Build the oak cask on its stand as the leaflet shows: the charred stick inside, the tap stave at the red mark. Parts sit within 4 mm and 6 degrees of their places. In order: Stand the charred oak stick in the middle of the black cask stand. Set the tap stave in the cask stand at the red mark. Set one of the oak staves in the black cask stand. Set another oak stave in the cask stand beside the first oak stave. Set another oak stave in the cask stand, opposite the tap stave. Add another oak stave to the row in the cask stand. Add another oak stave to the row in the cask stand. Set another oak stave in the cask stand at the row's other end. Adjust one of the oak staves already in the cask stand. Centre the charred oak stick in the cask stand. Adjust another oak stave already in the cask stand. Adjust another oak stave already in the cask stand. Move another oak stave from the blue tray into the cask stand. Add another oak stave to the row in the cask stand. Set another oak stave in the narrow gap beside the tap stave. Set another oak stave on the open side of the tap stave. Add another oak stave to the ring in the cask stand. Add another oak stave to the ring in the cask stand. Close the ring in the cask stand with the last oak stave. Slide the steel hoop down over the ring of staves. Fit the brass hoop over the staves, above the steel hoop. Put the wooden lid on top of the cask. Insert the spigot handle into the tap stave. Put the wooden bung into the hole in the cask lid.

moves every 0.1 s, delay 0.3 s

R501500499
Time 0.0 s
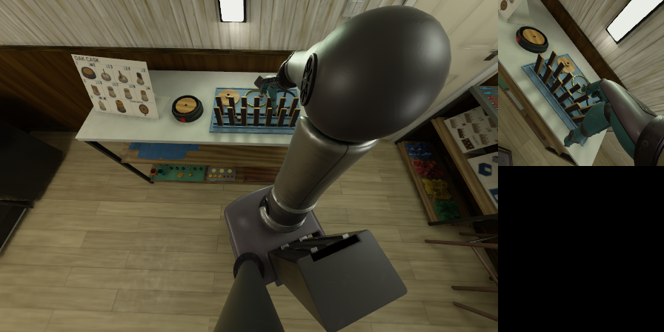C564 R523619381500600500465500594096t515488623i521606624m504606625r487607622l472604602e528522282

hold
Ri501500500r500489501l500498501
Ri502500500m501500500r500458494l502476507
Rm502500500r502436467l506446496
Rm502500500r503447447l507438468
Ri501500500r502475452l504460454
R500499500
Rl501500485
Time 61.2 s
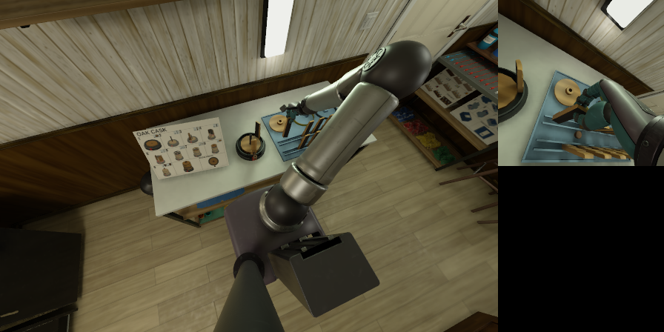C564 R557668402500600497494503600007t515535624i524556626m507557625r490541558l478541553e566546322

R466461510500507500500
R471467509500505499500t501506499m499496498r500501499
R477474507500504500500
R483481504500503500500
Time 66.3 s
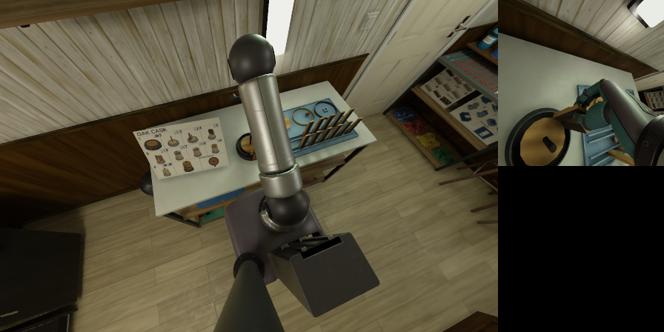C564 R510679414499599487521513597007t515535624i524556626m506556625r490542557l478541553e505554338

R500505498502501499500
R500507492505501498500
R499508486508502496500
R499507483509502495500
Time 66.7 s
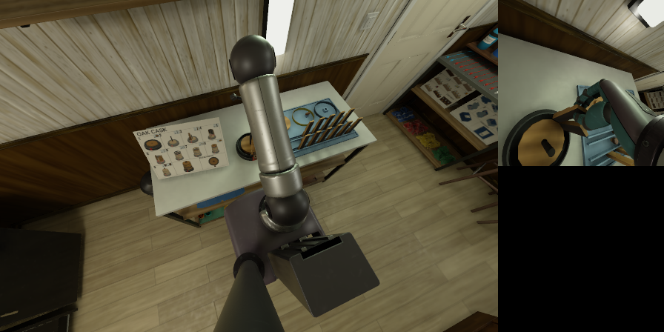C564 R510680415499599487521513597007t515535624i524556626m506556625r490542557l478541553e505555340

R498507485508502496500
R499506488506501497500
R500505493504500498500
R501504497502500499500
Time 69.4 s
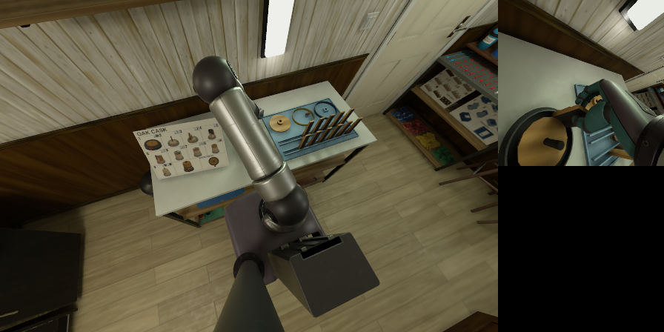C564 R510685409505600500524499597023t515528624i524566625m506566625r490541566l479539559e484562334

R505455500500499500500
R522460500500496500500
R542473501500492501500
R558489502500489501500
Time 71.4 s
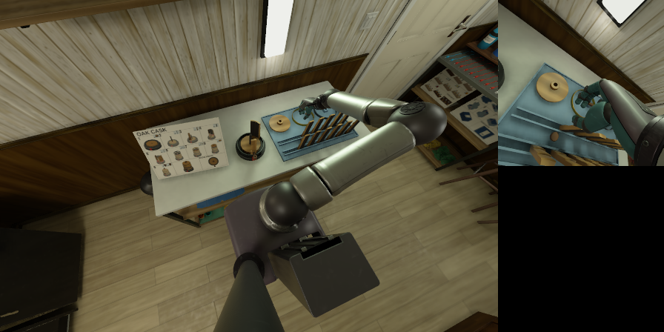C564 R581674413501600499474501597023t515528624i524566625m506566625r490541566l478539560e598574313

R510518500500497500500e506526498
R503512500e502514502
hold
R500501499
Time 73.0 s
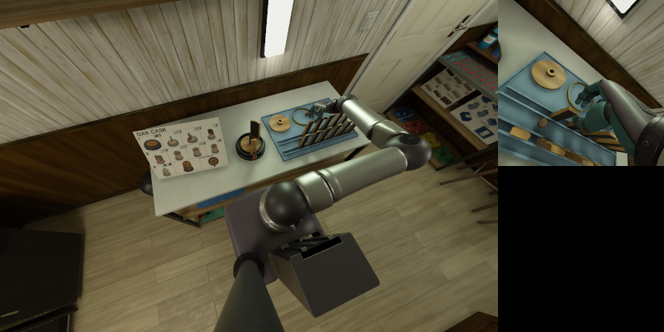C564 R595681413500600500465500594023t515528624i524566625m506566625r490541566l478539560e609595307

R499519500
R499514499t500505500i500495500m500495500
R499508499t500505500i500495500m500495500
Rt500504500i500495500m500495500
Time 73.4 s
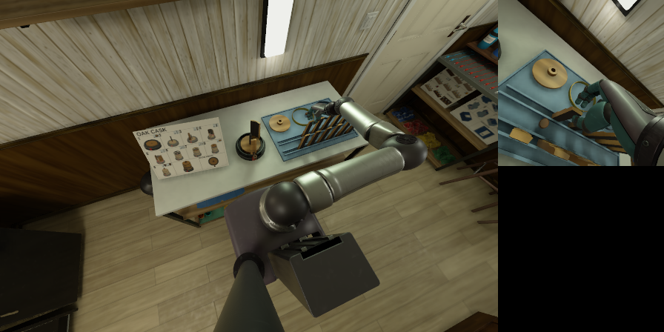C564 R594686413500600500465500594022t515528624i524565625m506565625r490541566l478539560e608598308

Rt500505500i500495500m500495500
Rt500500499m500495500
Rt500504498i499498499m500499499
Rt501509497i499497499m500498498r500500497l501500498
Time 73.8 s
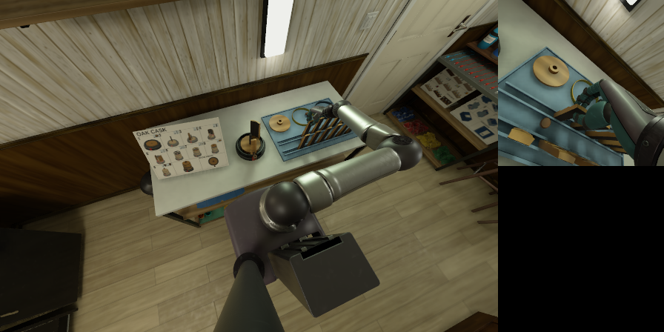C564 R594690413500600500465500594009t515534625i524559626m506558626r490541566l478539560e608600309

Ri499498499
Rl501501497
Rt501507498m500497498r500500497l501500497
hold
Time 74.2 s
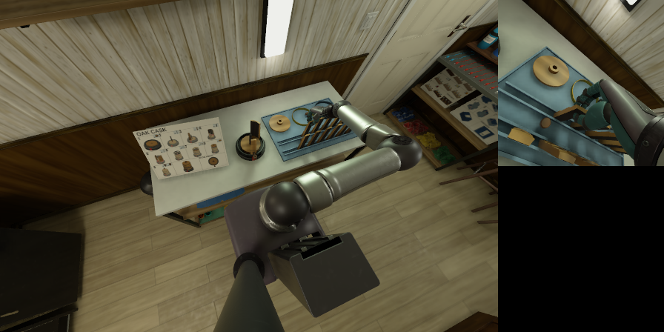C564 R594690413500600500465500594008t515534624i524557625m506557625r490541566l479539559e608600309

Rr500500497l500500498
Rr500500497l500500498
hold
Rm499496499r500501498l500501498
R499494499
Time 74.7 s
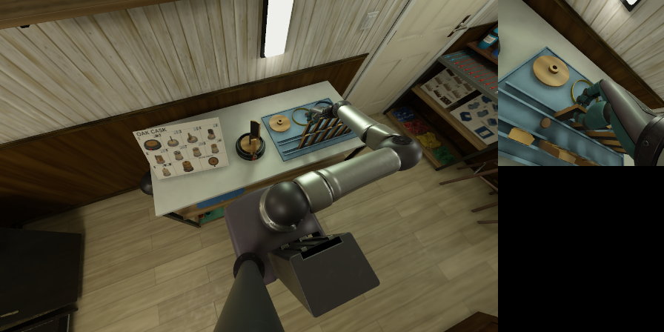C564 R594690413500600500465500594007t515536624i523557626m507558625r490540561l479539555e608600309

R499487499
R498476499500501500500i500496499r499501499l500501499
R494467499500502500500
R488457499499504500500e494465498
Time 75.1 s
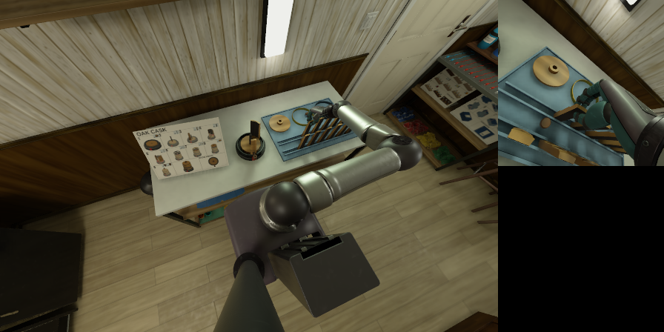C564 R594690413500600500465500594007t515536624i523558626m506557625r491541558l479540553e608600309

R480450500498506499500e489455500
R471448500498506499500e483448503
R462451501498506499500e478447506
R453457500e474450508
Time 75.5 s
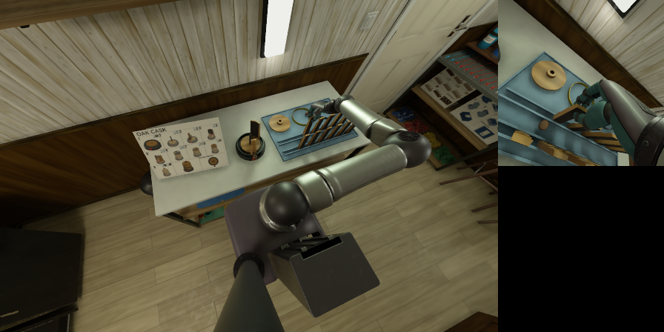C564 R592680414500600500467500594007t515536624i524557626m506557625r490542558l478541552e607592308

R447464501
R443469501
R441472501
R440473501
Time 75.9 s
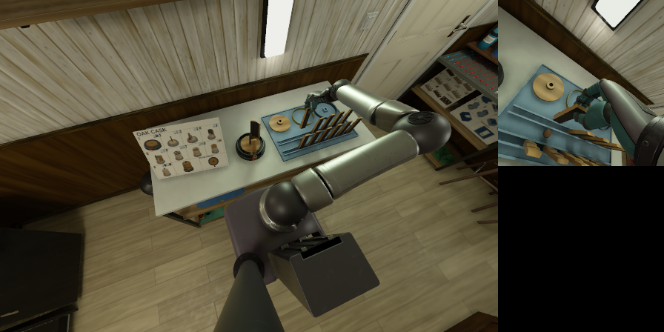C564 R581664414501600498473503596007t515536624i524557626m506557625r490542558l478541552e601575309

R440473501
R441473501e467470511
R443474500e468474510
R449476500e471478508
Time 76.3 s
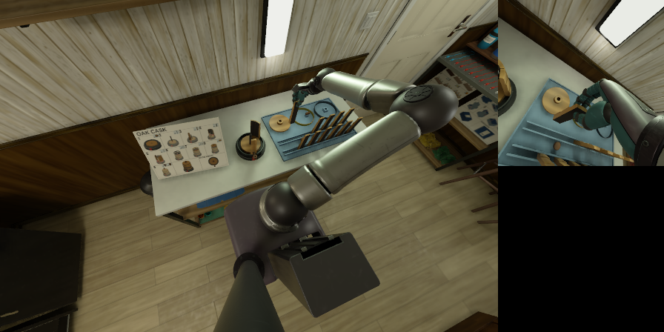C564 R562654415501600497474503596007t515536624i524557626m506557625r490542558l478541552e590561314

R456480500e474482507
R466484500e479487505
R475488499e485491503
R484492499
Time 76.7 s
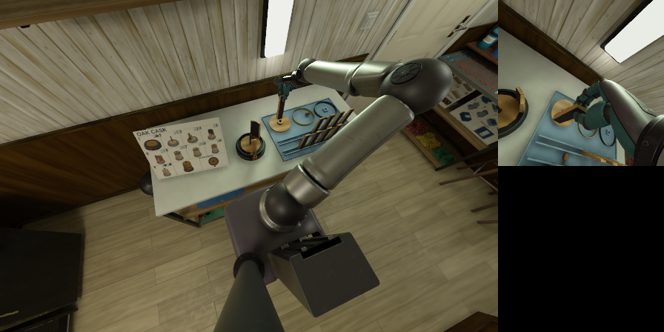C564 R543645415501600497474503596007t515536624i524557626m506557625r490542558l478541552e579552317

hold
hold
hold
hold
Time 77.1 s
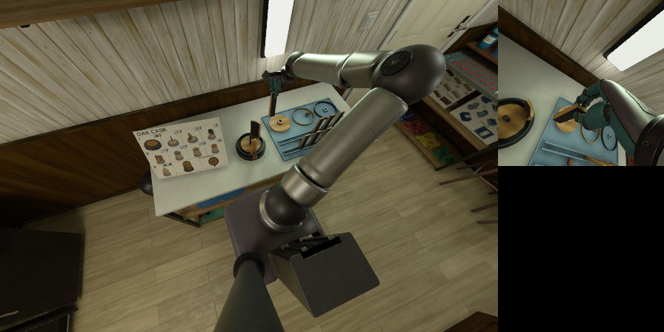C564 R533641416501600497474503596007t515536624i524557626m506557625r490542558l478541552e573548318

hold
R491499499
R481499499501500501500t500506499i499496498m500497499
R465499499502499501500
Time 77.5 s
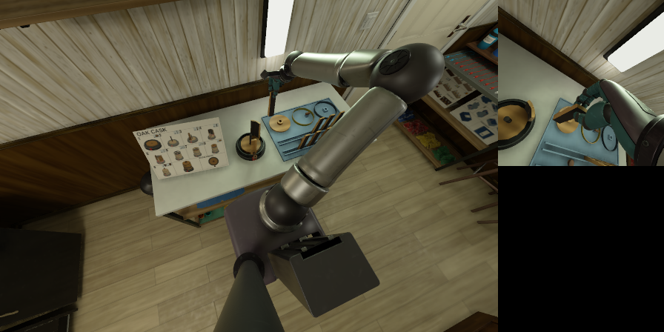C564 R533641416501600497474503596007t515536624i524557626m506557625r490542558l478541552e573548319

R453499499503499502500
R442499499504498502500
R437500499504498502500e459489514
R438507499504498502500e455492517
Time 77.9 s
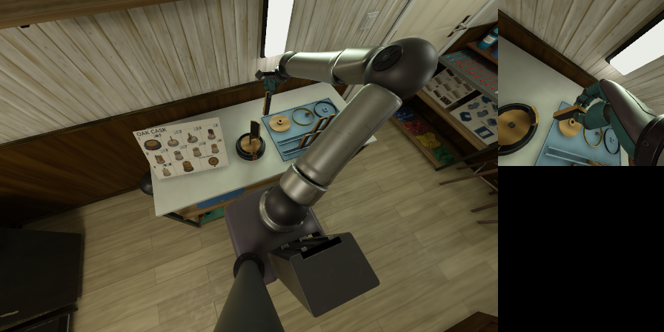C564 R525641416500600498473502596007t515535625i524557625m506557625r490542558l478541552e569546320

R445518499503498501500e454497519
R463536500500499500500e460507526
R482551501496501499500e471518532
R496561502491503497500
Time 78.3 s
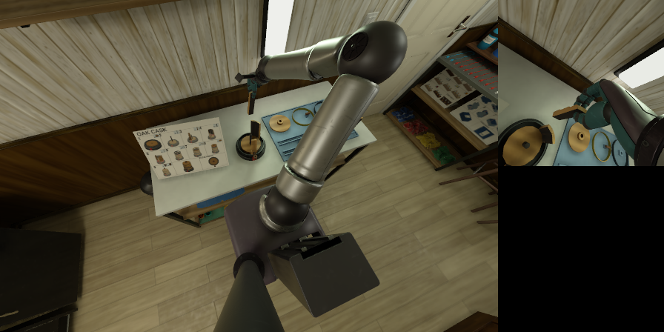C564 R505642417498600503471497596007t515535625i524557625m506557626r490542558l478541552e556543325

R502562501489503497500
R504554496491503497500
R505544491
R504531488
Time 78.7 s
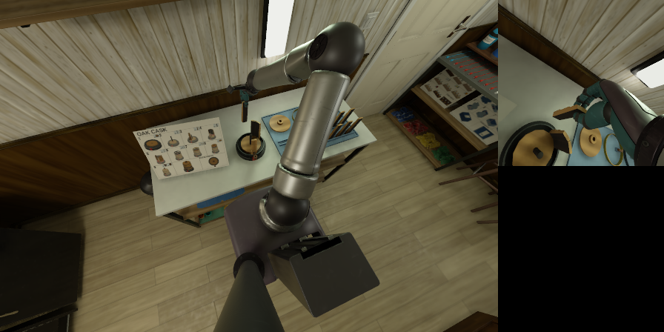C564 R498659417499600497473503596007t515535625i524557625m506557626r490542558l478541552e546547335

R503521489501500500500
R502512493
hold
hold
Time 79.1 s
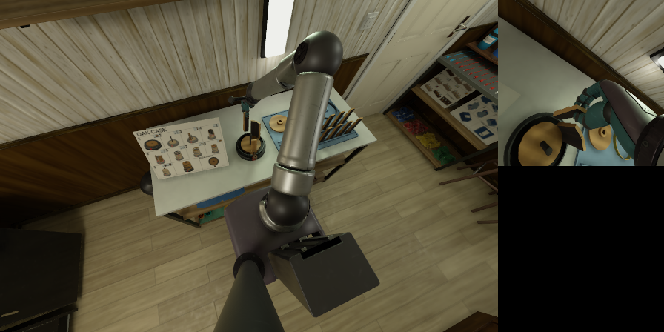C564 R500674414501600490475510596007t515535625i524557625m506557626r490542558l478541552e541555342

Rt501507497
hold
hold
hold
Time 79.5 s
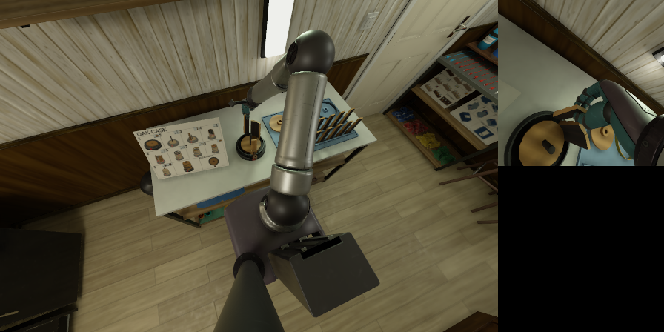C564 R500676413501600491474509596007t515535625i524557625m506557626r490542558l478541552e537554343

hold
hold
hold
hold
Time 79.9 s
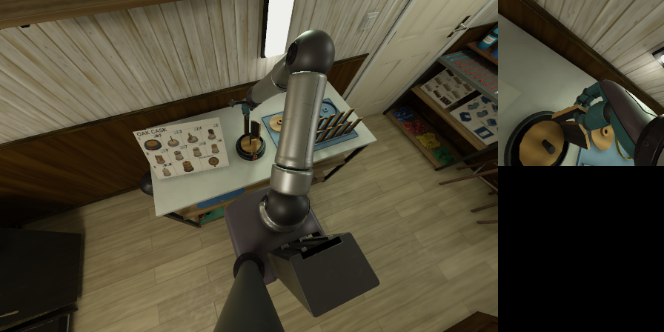C564 R500676413501600491474509596007t515535624i524557625m506557626r490542558l478541552e537554343

R501499498
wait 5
Re496500500
Re491499500
R500500499500501499500
R500500499500502497500t501507499m500496498
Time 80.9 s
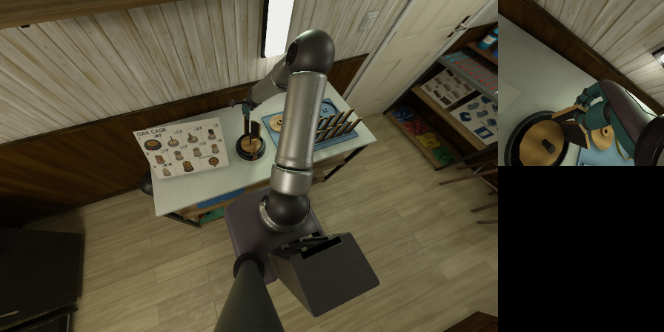C564 R500676413501600491474509596007t515535624i524557625m506557626r490542558l478541552e537554342

R500500499500502496500e476497498
R500500499500502496500
R500499499501502497500
hold
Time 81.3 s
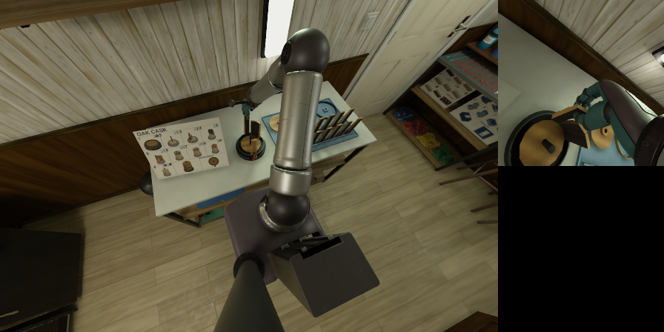C564 R500677413502600491475509596007t515535624i524557625m506557625r490542558l478541552e533553342

R502500498500502499500
R503502497500502500500
R503505497500502500500
R502506497
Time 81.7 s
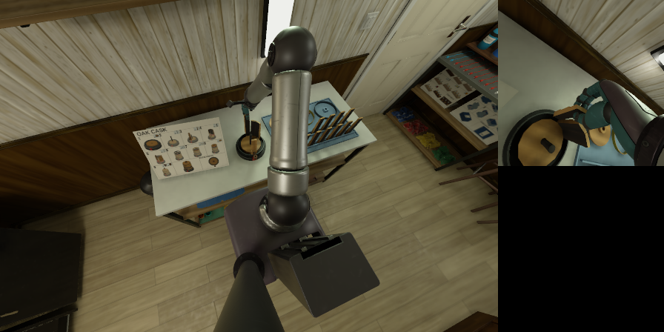C564 R500676413506599492478510597007t515535625i524557625m506557625r490542558l478541552e526552341

R500506499
R500504501
R500502503
R500502504
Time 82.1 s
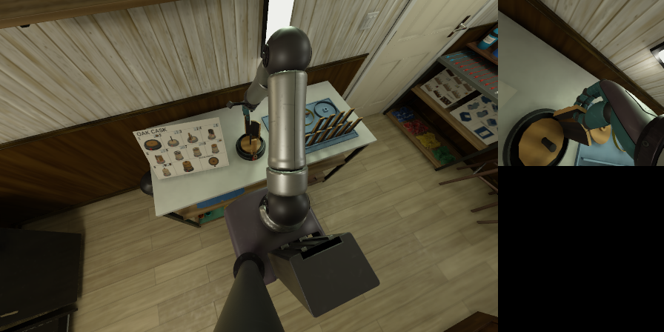C564 R501678413506599491480510597007t515535625i524557625m506557625r490542558l478541552e523552341

R500503504
R499505503
R500510497502501500500
R502509492505501500500
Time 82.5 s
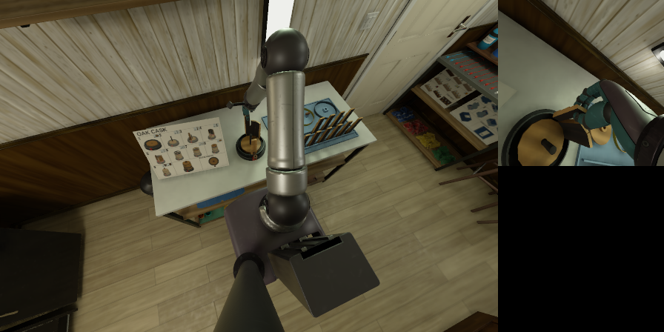C564 R501679414506599491480510598007t515535625i524556625m506557625r490542558l478541552e523553342

R503508486507502500500e410508481
R504505485509502499500e405515476
R504505486509502499500e419521478
R504507489508501499500t502509497i499499500m500498499
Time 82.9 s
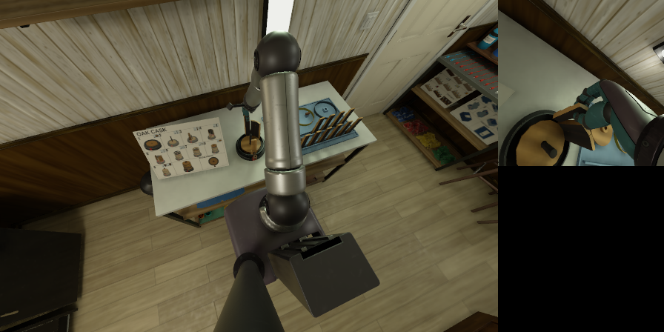C564 R500682413506600493481508598007t515535625i524556625m506557625r490542558l478541552e515555342

R504508493
R503508496503500500500
hold
hold
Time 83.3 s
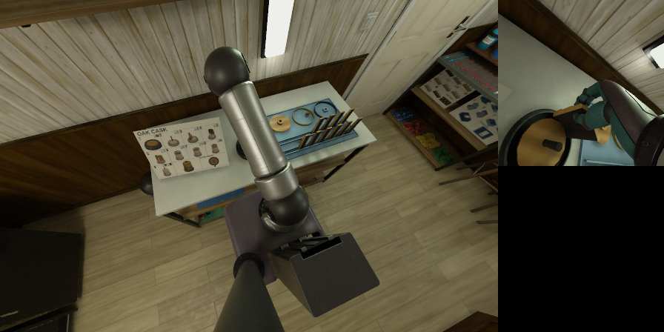C564 R502683410506600503483498598008t514534625i524556625m506556624r490542558l478541552e490559335

hold
hold
Rt500508498m500497499
Rt500504499i500498499m500499499
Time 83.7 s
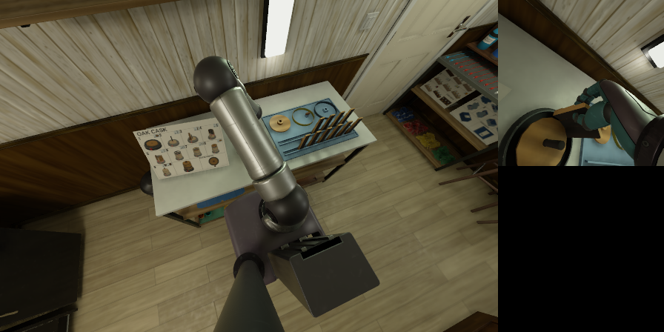C564 R502684409506600505483496598009t516534625i523558626m506558625r490542558l478541552e485562334

Rt500499500i500501500m500501500
Rt500497500i500503500m500503500
Rt500496500i500505500m500504500
Rt500494500i500507500m500507500r500500502l500499502
Rt500496500i500505500r500499504
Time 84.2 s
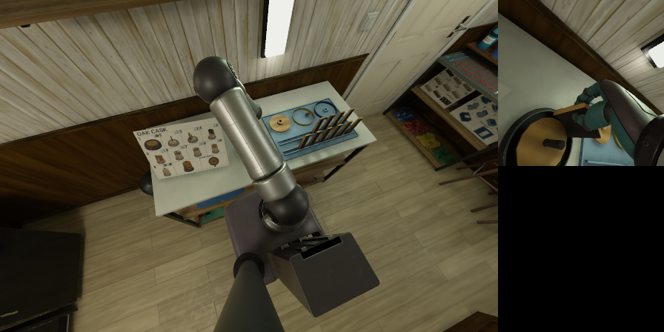C564 R502685409506600505483496598012t516533625i524559625m507559625r490542558l478541552e485562334

Rm500503501l500498505
hold
Rt500501500r500500502l500500503
Rr500500502l501500502
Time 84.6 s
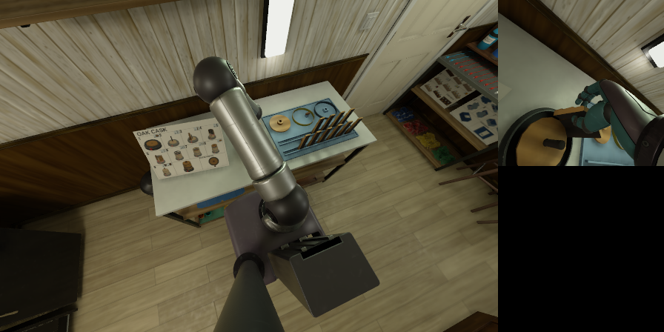C564 R502685409506600505483496598024t516527625i523566625m507566625r490541560l478540554e484562334

Rr500500502l501500502
Rr500500502
Rr500500502
Rl500500501
